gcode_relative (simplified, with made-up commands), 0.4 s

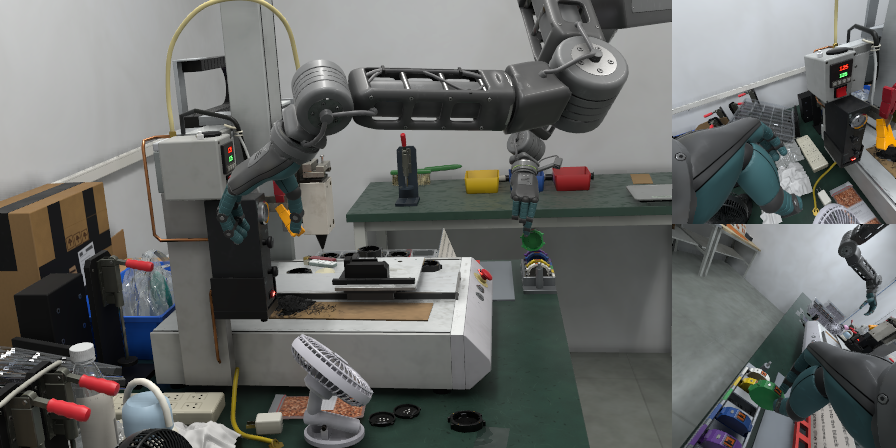R 271 -249 124, 5 14 -99, -44 89 10, 1, tips 15 36 124, 16 59 125, 7 45 66, -10 41 59. L 230 690 367, 16 -29 -94, -88 -48 0, 60, tips 15 -9 125, 21 -84 125, 5 -84 125, -13 -85 122. Base. Camera -518 1485 629, 60 -76 -24, -79 -60 -7

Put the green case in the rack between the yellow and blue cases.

T1 G91 G1 X-8.4 Y-3.6 Z-23.2 A-0.1 B0.5 C0.0 S0.0
T2 G91 G1 X0.0 Y0.0 Z0.0 A0.0 B0.0 C0.0 S60.0
